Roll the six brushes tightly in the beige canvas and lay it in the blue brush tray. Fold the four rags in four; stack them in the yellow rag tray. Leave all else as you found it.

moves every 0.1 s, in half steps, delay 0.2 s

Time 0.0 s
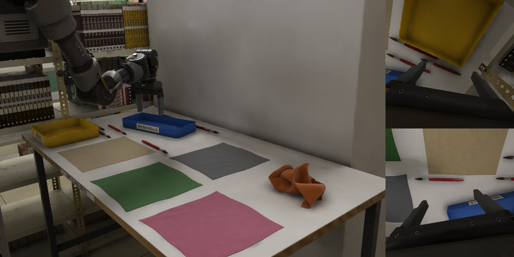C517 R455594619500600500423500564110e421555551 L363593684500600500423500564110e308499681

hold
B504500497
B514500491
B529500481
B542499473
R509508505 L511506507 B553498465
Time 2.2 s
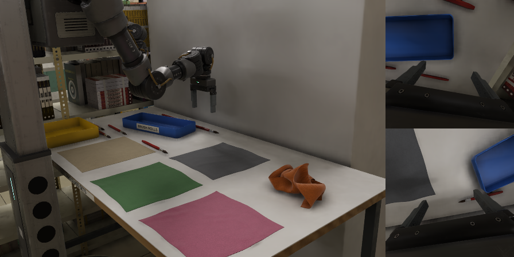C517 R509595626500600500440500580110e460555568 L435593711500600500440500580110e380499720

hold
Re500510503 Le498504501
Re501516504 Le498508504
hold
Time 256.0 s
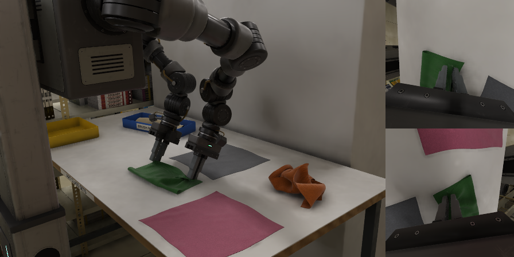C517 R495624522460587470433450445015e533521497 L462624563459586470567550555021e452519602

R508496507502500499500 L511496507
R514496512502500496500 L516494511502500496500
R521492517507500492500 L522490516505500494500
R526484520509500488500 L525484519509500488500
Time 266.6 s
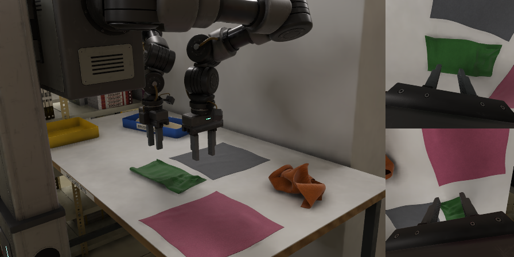C517 R505597498500600500420500440047e555502476 L467605545500600500561500421040e460506598

L509506488
hold
hold
L500500500
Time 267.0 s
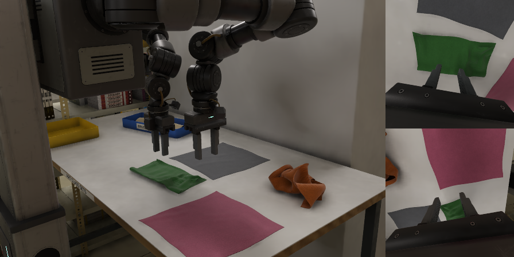C517 R506595496500600500420500440047e556500474 L471608539500600500562500421040e466508592

L500500500500498500500
hold
hold
L506524498500494500508
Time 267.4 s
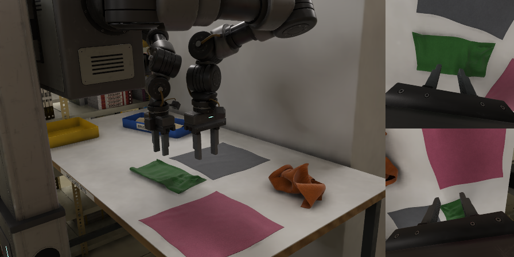C517 R506595496500600500420500440047e556500474 L471608539500600500562500422040e466508592

L511548494500490500515
L514564495500486500500
L514562495500486500500
L509550498500490500500
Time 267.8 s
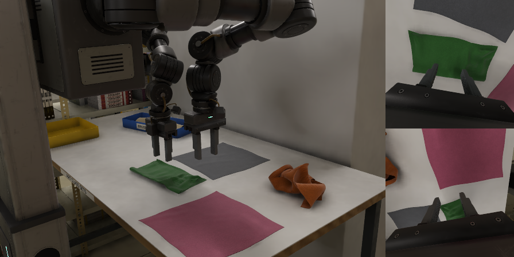C517 R506595496500600500420500440047e556500474 L473615539500600500567500425055e465514591

L503534498
L500526500
L498524501
L500520500
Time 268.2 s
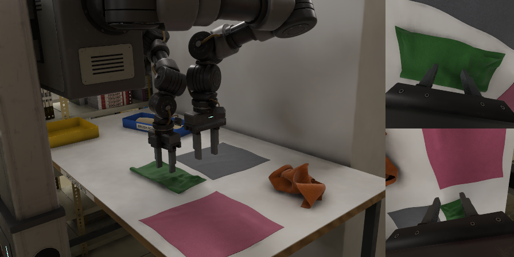C517 R506595496500600500420500440047e556500474 L474623538499600500570500428055e464520590

L500516500
L500514500
L500512500
hold
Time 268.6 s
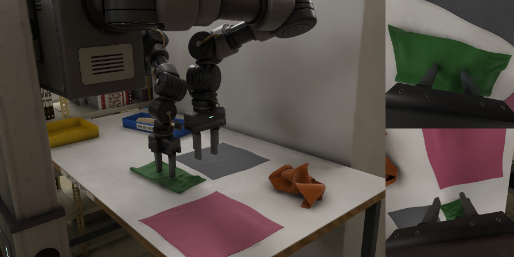C517 R506595496500600500420500440047e556500474 L474627539499600500570500429055e463524589

L500506500500500500493
hold
L500506500500500500500
L498506501500500500490
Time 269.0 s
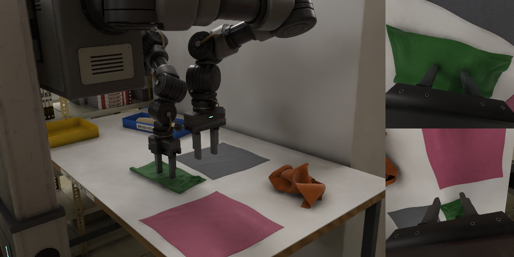C517 R506595496500600500420500440047e556500474 L474627538500600500570500429055e463524589

L498506501500500500495
L497506500500500500504
hold
hold
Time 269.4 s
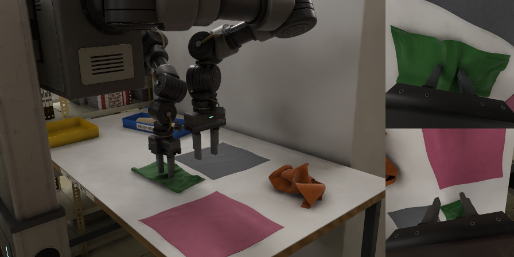C517 R506595496500600500420500440047e556500474 L474627538500600500570500429043e463524589

L497506500500500500494
R500500500
hold
hold
L500506500498500501494
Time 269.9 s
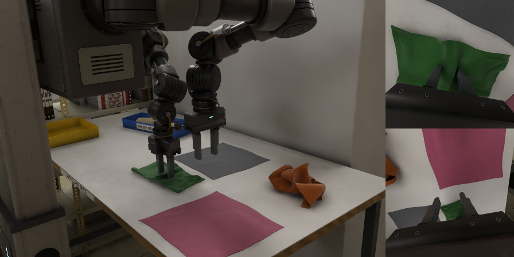C517 R506595496500600500420500440047e556500474 L474627538501600500570500429039e463524589

hold
L500506500500500500495
hold
L498506501500500500494
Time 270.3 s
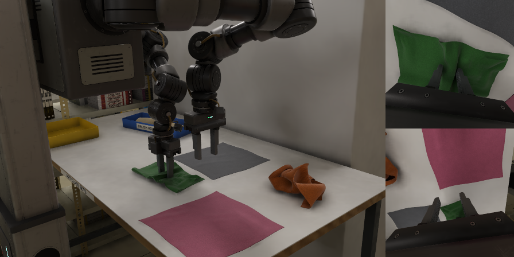C517 R506595496500600500420500440047e556500474 L474627538500600500570500429033e463524589

hold
L498506501500500500494
hold
L499506498500500500493
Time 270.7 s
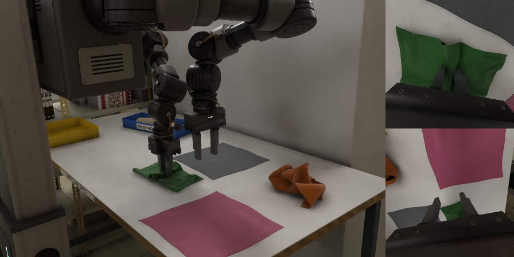C517 R506595496500600500420500440047e556500474 L474627538500600500570500429023e463524589

hold
L499506498498500501494
L500506500498500501494
L500506500
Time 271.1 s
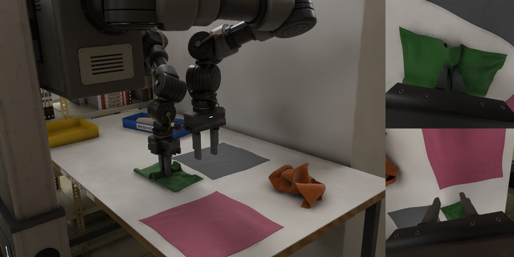C517 R506595496500600500420500440047e556500474 L474627539501600500570500429012e463524589

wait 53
L500500500
L500494500
L500484500
L500476500e508478501
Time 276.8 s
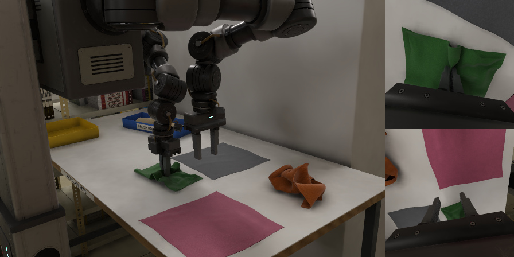C517 R506595496500600500420500440047e556500474 L474627539500600500570500429003e463524589

L500474500
L499474498
L499474498
L500476500
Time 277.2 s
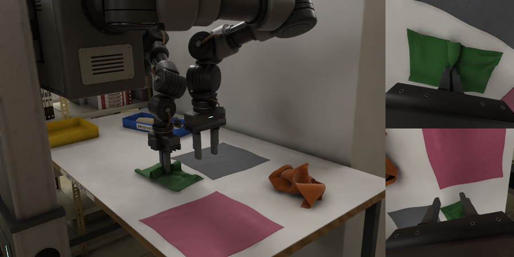C517 R506595496500600500420500440047e556500474 L474623539500600500570500429003e464521590

L500480500
L500484500
L500484500
L500480500
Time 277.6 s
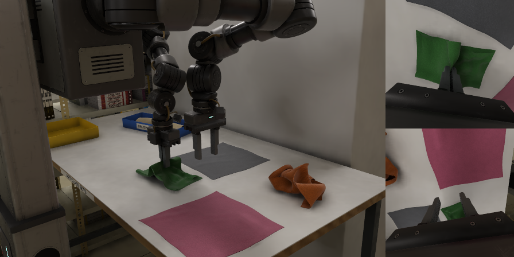C517 R506595496500600500420500440047e556500474 L474619539500600500570500429003e464518590

L500472500
L500466500
L500462500
L499462498
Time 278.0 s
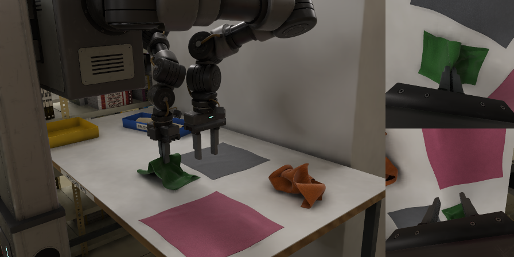C517 R506595496500600500420500440047e556500474 L474614539500600500570500429003e465513591

L500462500
L500464500
L500464500
L500462500
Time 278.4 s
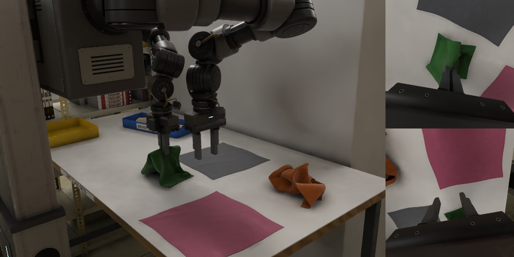C517 R506595496500600500420500440047e556500474 L474607538500600500570500429003e466509592

L500462500e508462494
L500462500
L500462500
L500464500
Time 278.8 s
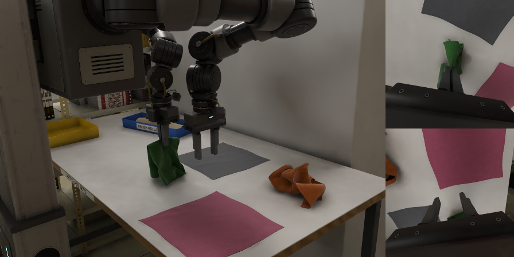C517 R506595496500600500420500440047e556500474 L474600539500600500570500429003e467502592

L500470500
L500480500
hold
hold
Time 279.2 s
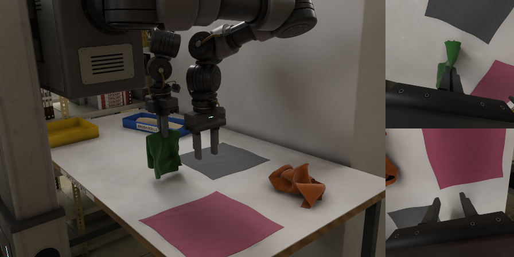C517 R506595496500600500420500440047e556500474 L474593539500600500570500429003e467496592

L500500500
hold
hold
hold
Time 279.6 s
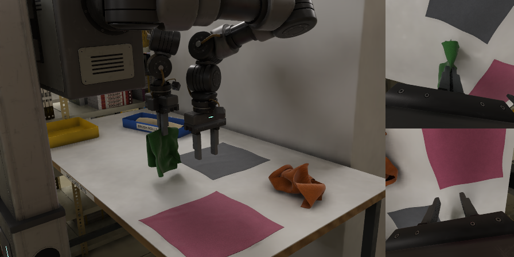C517 R506595496500600500420500440047e556500474 L474592539500600499570500429003e467495592

hold
hold
hold
hold
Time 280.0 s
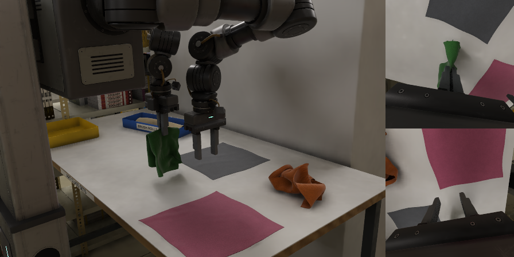C517 R506595496500600500420500440047e556500474 L474592539500600500570500429003e467494592

hold
hold
hold
hold
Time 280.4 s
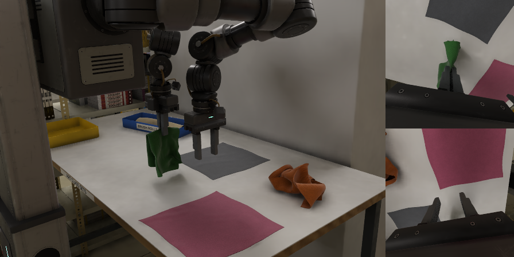C517 R506595496500600500420500440047e556500474 L474592539500600500570500429003e467494592

hold
hold
hold
hold
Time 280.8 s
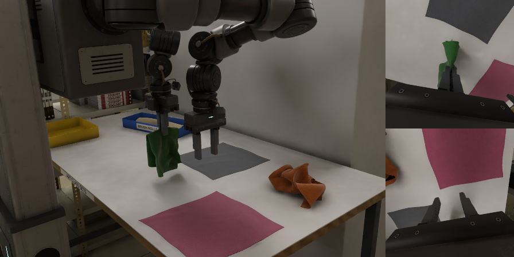C517 R506595496500600500420500440047e556500474 L474592539500600500570500429003e467494592

hold
hold
hold
hold
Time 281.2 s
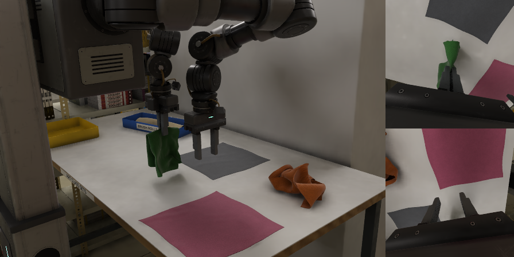C517 R506595496500600500420500440047e556500474 L474592539500600500570500429003e467494592

hold
hold
L497498502
L486498521
L474498545500502500500
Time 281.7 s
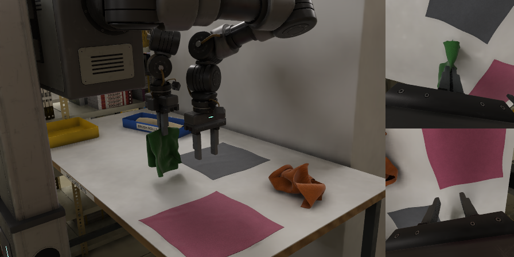C517 R506595496500600500420500440047e556500474 L474592539500600499570500429003e467494592

L460498572500504500500
L449498588500504500500
L442498595500504500500
R500500503 L440496595501504502500e396486575
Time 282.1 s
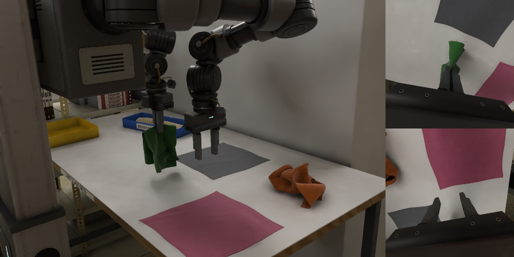C517 R506595496500600500420500440047e556500474 L468591548500600500569500428003e461494600

R506498511 L434496591e390482567
R513496523 L433494587504502502500
R519492538 L429496585504502502500
R525490549 L429496585504504502500
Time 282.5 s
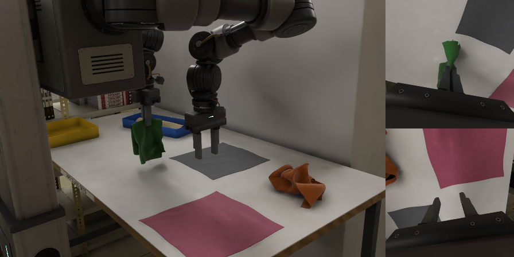C517 R507595497500600500420500440047e556500474 L456591567499600500567500426003e440492615

R526490553 L428496586
R526492553 L428496586502502503500
R526492553e494484512 L425494583502502503500e374488517
R528490552e493484513 L423494580505502504500
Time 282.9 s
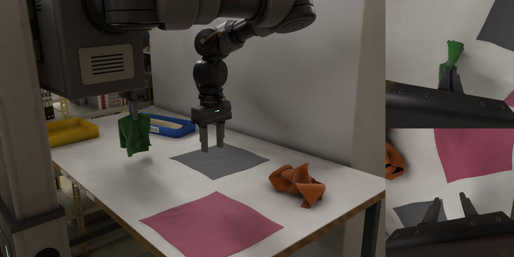C517 R512594506500600500420500440047e556498475 L442590584498600502566503425003e416490624

R528490552e491484515 L421492574504502502500e365502499
R526492553e489488516 L416490571504502502500e357516489
R527496555 L410490567502502503500e360514479
R526498556 L406488565502504503500e368508471
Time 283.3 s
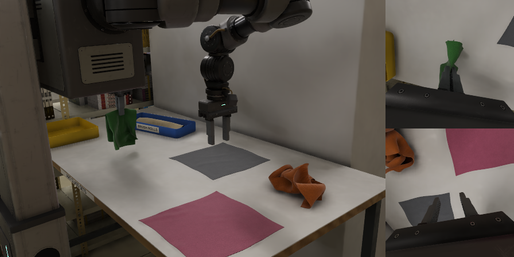C517 R517592517500600500420500440047e554495478 L427589599497600504565505424003e390489626

R526502553 L409488563504504502500e377506462
R528506552 L409488563504502502500
R525512552 L412488563504502502500
R522516551 L411490564502502503500
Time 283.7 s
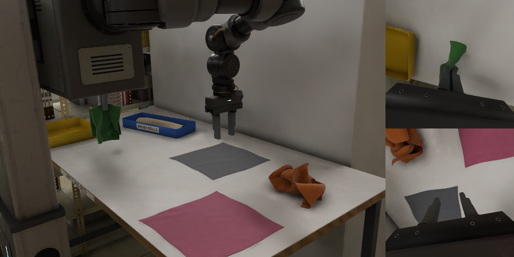C517 R522592528500600499420500440047e552494482 L409586612496600506563508423003e362491621

R523518553 L412492566502502503500
R522516548 L417494562502502503500
R516510533 L445496543
L476498518
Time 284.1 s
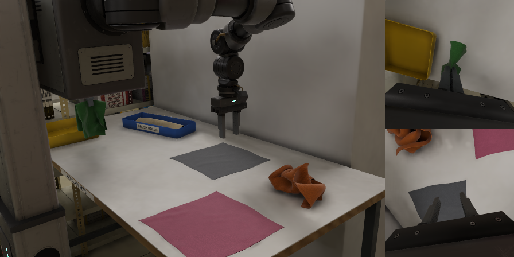C517 R527595538500600499420500440047e547496488 L392585625494600507562509422003e343495611

hold
hold
hold
hold
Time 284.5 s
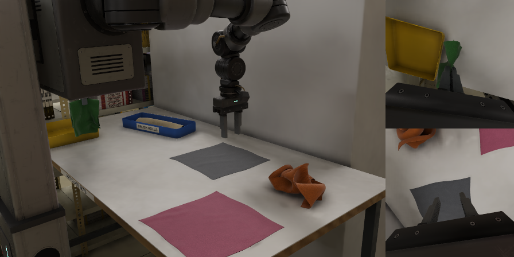C517 R528596541500600500420500440047e545497490 L387584629494599508562510422003e337496607

hold
hold
R509508518 L470500526501502502500e483498488
R519516538 L438500553e467496477
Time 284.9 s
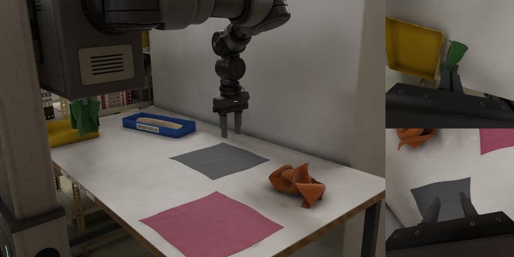C517 R528596541500600500420500440047e545497490 L387584629494599508562510422003e337496607

R522520551 L414500572503502500500e465496471
R519518554 L411502574503502500500e470496475
R516512543 L414500575504502502500
R513510530 L417498569502502503500
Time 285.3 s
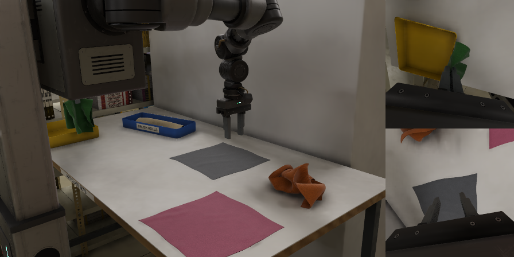C517 R532599548500600499420500440047e541500495 L375584639493599509560512421003e333496603

R510506513 L434496556
L452498542501502502500
L466500531503502500500
L472502529
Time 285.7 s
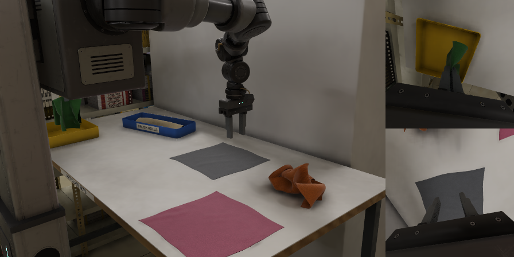C517 R534600553500600500420500440047e535502500 L359584653492599510559513420003e330495601

L469504535501500502500
L465504543502500503500
L461504548
L462504545
